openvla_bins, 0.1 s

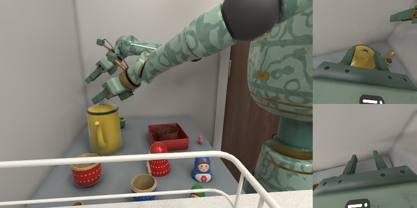R -277 -106 763, -76 62 17, -2 -28 96, 48. L -187 -21 626, -77 40 49, 42 -26 87, 55. Base. Camera 345, -1 -96 -28

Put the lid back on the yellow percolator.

128 128 128 128 128 128 112 135 122 122 128 128 128 127 128 128 128
